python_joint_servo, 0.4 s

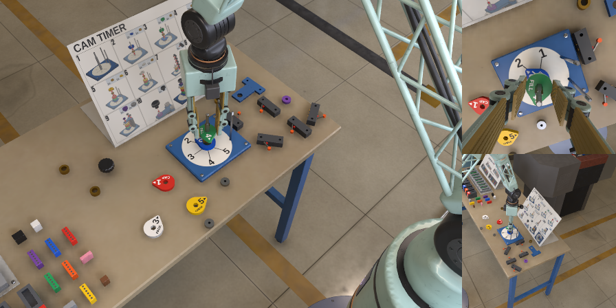R joints -4 39 120 0 21 -146, 680 50 897, 0 0 -100, -50 -87 0, 47. Torso joints 155. Camera 85 585 1860, 41 -43 -80, -68 -73 5
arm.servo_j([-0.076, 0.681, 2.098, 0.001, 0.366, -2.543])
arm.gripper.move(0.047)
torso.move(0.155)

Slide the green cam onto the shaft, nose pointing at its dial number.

arm.servo_j([-0.076, 0.722, 2.102, 0.004, 0.319, -2.545])
arm.gripper.move(0.036)
